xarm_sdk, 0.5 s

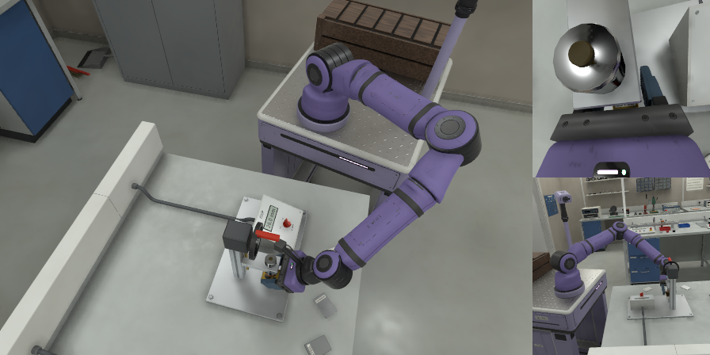R 841 41 71, 18 -78 -60, -97 -22 0, 55. Camera 1185 212 1002, -53 -29 -80, -47 88 0
arm.set_servo_cartesian([841.5, 41.4, 71.2, 179.6, -53.0, -76.7])
arm.set_gripper_position(495)

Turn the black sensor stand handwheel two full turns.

arm.set_servo_cartesian([835.0, 72.8, 79.2, 179.7, -52.9, -76.8])
